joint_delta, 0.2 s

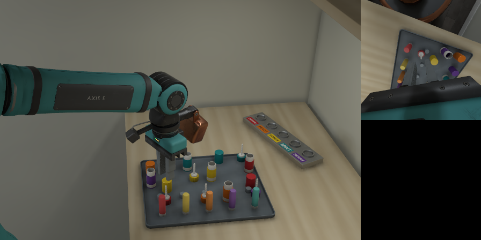R joints -43 -20 128 0 72 -2, 335 255 104, 0 0 -100, -71 71 0, 22. Camera 486 -692 823, -10 86 -51, 99 12 0

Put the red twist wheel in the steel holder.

R499502510500488501500
